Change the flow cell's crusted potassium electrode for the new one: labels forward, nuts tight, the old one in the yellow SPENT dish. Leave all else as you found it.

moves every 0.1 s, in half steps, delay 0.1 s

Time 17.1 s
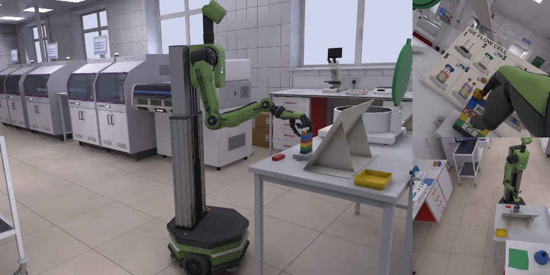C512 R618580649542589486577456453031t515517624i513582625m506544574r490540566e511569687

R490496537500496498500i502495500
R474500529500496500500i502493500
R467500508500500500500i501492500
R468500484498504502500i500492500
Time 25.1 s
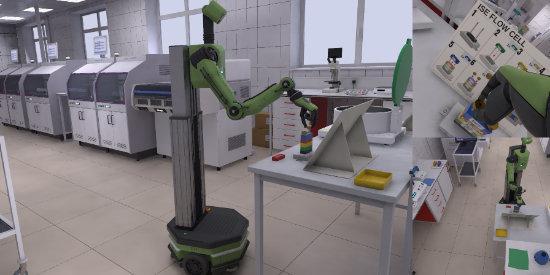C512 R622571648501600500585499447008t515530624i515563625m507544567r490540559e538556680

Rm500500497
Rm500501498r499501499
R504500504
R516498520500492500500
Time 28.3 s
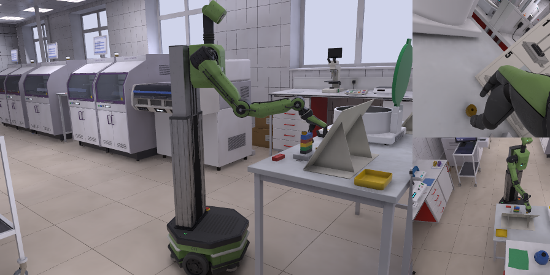C512 R641591672501600500598499478027t515518624i515576626m506543573r490540566e547554695

R495398493
R482416480496506496500
R468440464495512487500
R452470450492518481500
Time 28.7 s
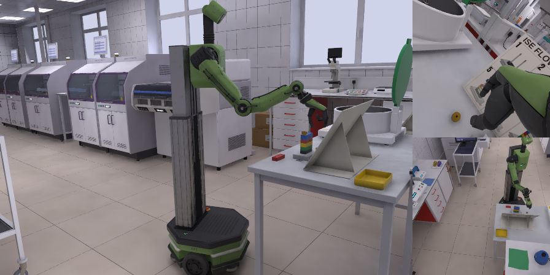C512 R638573668505600498597494475027t515517624i515576626m506543574r490540566e547554693

R443492441492522479500
R439506436491522477500
R439508434491522475500
R437510434493522475500
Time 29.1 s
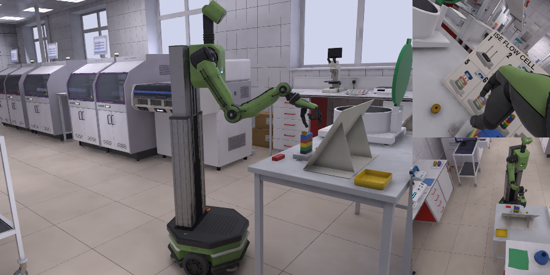C512 R626573654521597489589476461027t515517624i515576626m506543574r490540566e530563688

R438510432493522473500
R440512432495520473500
R443514437497516475500
R461524459498508484500
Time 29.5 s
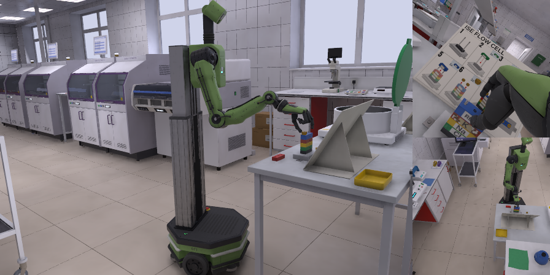C512 R614575640537591482576459450027t515517624i515576626m506543574r490540566e510567679

R482534482
R495526495
hold
hold
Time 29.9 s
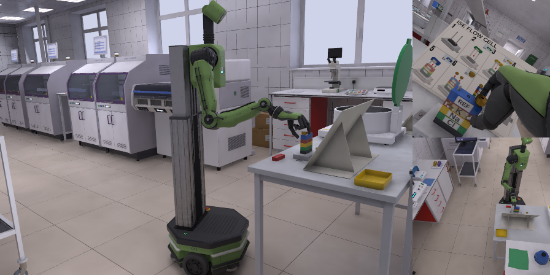C512 R612580638540590481574456449027t515517624i515576626m506543574r490540566e505567678

hold
hold
R495500509500498500500
R490500519
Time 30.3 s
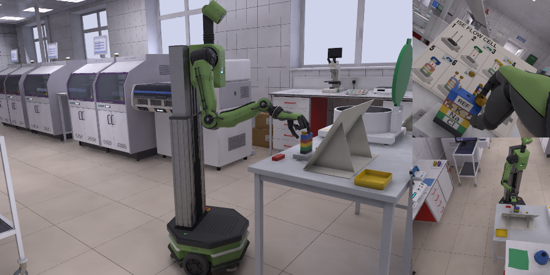C512 R612580638540590481574456449027t515517624i515576626m506543574r490540566e505567678

R493500525500496500500
R498500532502496498500
R488500537502496498500i500494499
R472500535500496500500i501492499
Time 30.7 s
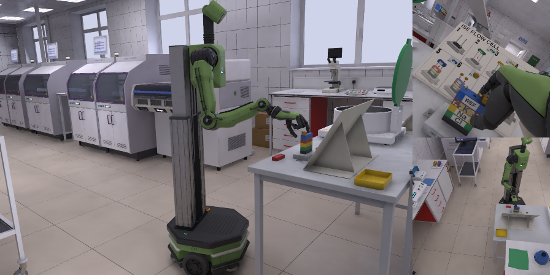C512 R611580644541590483575456451029t515517624i515580626m506543574r490540566e504568680

R460500511500500500500
R461500485500504500500i500499500
R478502463498506502500i500501500
R502500452498506502500
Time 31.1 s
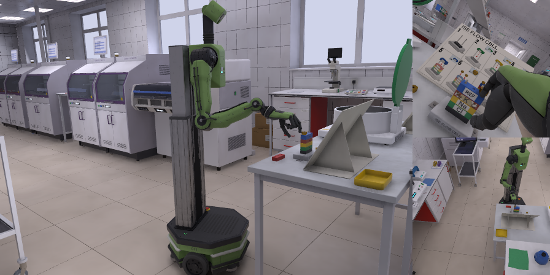C512 R603580643540590482575456450027t515517624i515575625m506543574r490540566e496568679

R525500463498504502500i500501500
R537500480
R534500504500498500500i500503501
R528498521502496498500i500504501
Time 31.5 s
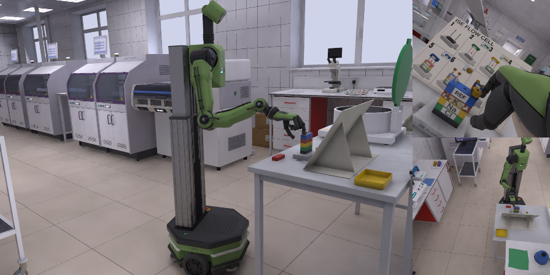C512 R608580638539590481574456449028t515517624i514576625m506543574r490540566e502567677

R520498533502496498500
R508498537502494498500i502497500
R489498541i502495500
R471500537500496500500i501493500
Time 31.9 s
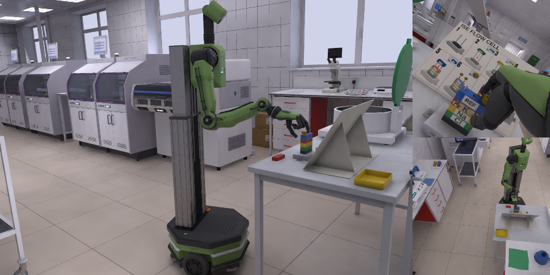C512 R611580643541590483575456451030t515517624i515581626m506543574r490540566e504568680

R460500513
R461502487498502502500
R480502463498506502500i499500500
R502500452498508502500
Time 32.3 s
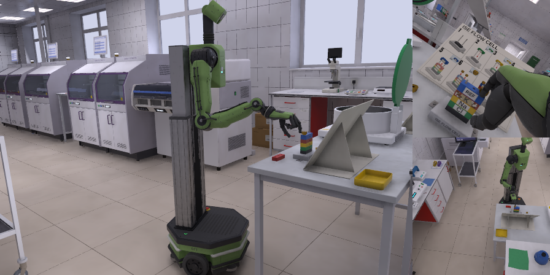C512 R603580643540590482575456451027t515517624i515575626m506543574r490540566e496568679

R525500463i500501500
R539500480i500503500
R539500497
R536498504500498500500
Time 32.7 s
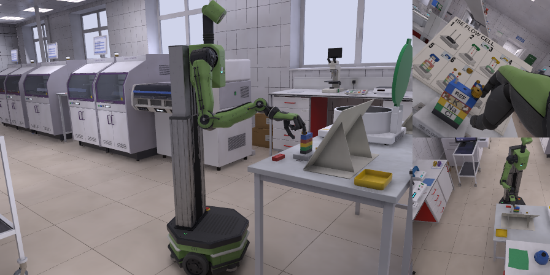C512 R609580637539590481574457449027t515517624i514576625m506543574r490540566e503567677

R523498507i501501500
hold
R500500500i500499500
hold
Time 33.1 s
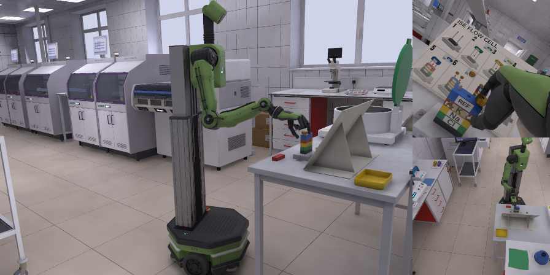C512 R612580638539590481575456450028t515517624i515577626m506543574r490540566e506567678

R500500504500500498500
R497500522502498498500
R491500539502496498500
R479500540502494500500
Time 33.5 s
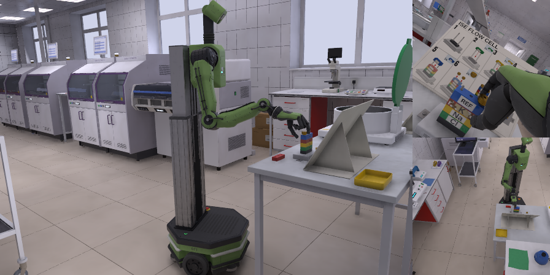C512 R611580641541590482575456450028t515517624i515577626m506543574r490540566e505568679

R470500531500496500500
R465500506500500500500
R466500482500504500500i499496499
R482500466498506502500
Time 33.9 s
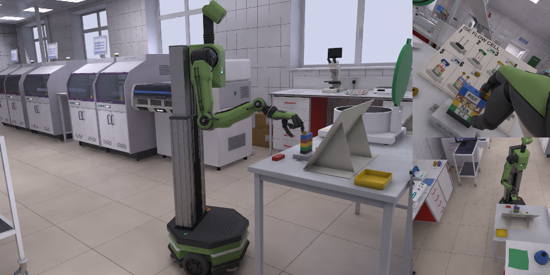C512 R606579645541590483575456451026t515517624i517573625m506543574r490540566e499569681

R499502460498506502500i498503500
R518500468
R533500478i499508501
R534498498i499509501
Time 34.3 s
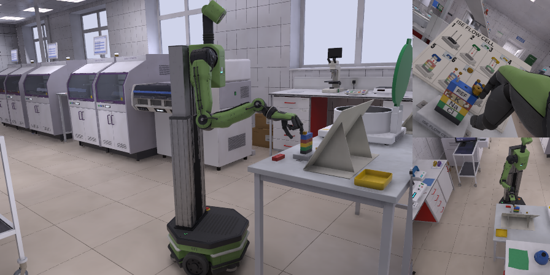C512 R606580638539590480574456449025t515517624i514571624m506543574r490540566e500567676

R528498517502496498500i500509501
R520498533i501505501
R508498535500494498500i502500500
R490498535i502496500
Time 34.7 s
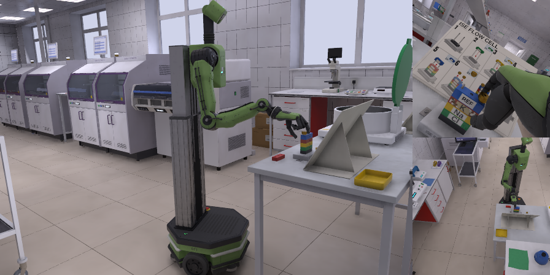C512 R611580643541590483575456451031t515517624i514583626m506543574r490540566e504568680

R475500527500498500500i501495500
R467500504i500493500
R470500482500504502500i500494500
R480500465498506502500i499496499
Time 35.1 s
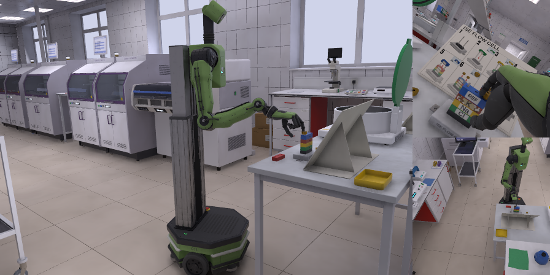C512 R606579646541589483576456452028t515517624i518577626m506543574r490540566e499569681

R493504455500508502500i497500499
R515502461i498503500
R533498476i498507501
R534498500500498500500i499505501
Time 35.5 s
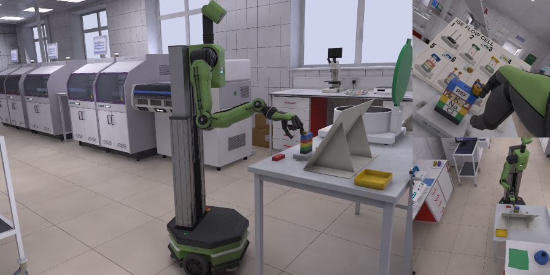C512 R605580638539590481574457449025t515517624i515572625m506543574r490540566e498567677

R528496519500496498500i499506501
R519496530500494498500i501503500
R508498535500494498500i502498500
R492498535i502494500
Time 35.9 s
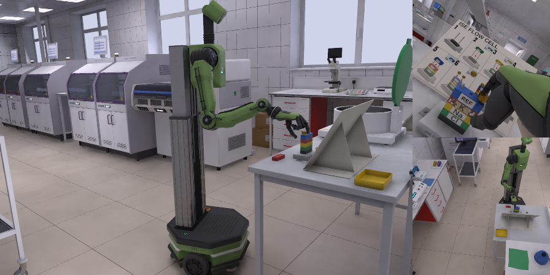C512 R610580642541590482575456451031t515517624i514584625m506543574r490540566e504568680

R474500529502498500500i502492500
R467500508500500500500i501491500
R466500484498504502500i500491499
R480500465498506502500
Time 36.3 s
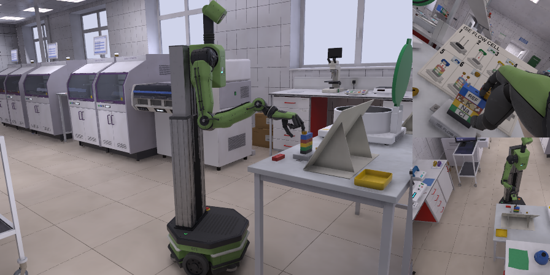C512 R605579645541590482576456451026t515517624i517573625m506543574r490540566e498569680

R495502457500506502500i498500500
R516500466500504500500i499504500
R531498477i498507501
R534498502i499508501
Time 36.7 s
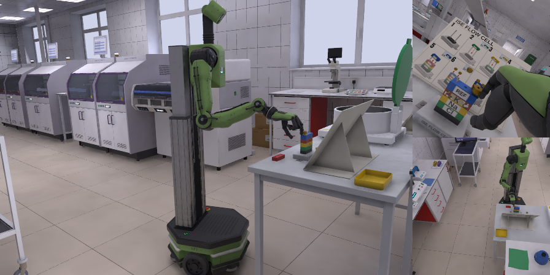C512 R605580638540590481574456449024t515517624i515570624m506543574r490540566e498567676

R530498520500496500500i499509501
R520498533500494498500i501504500
R508498537500494498500
R490498535i502496500
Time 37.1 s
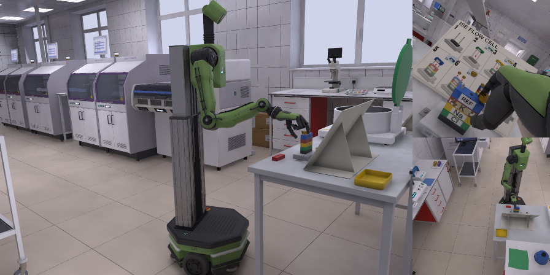C512 R611580641541590482575456450031t515517624i513583625m506543574r490540566e504568679

R473500527500498500500i502494500
R467500506i501493500
R468500484500504502500i500492500
R478500467500506502500i499495500
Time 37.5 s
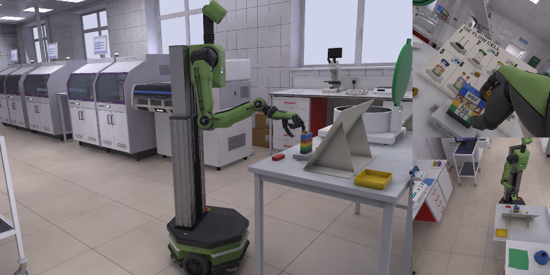C512 R606579645541590482576456451027t515517624i518575626m506543574r490540566e498569680

R491504457500506502500
R515502461500504500500i497503500
R533498476500502500500i497507500
R536498500i497509500
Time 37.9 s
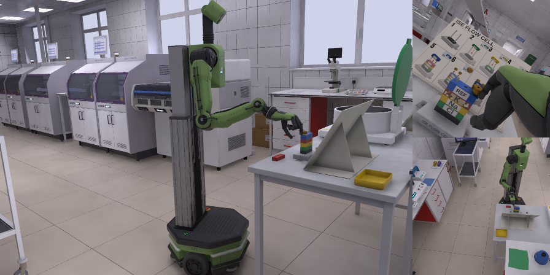C512 R606580638539590481574456449024t515517624i515570625m506543574r490540566e500567676

R530498520500496498500i499509501
R520496533500494498500i500505500
R508496537500494498500i501499500
R490498535i502495500
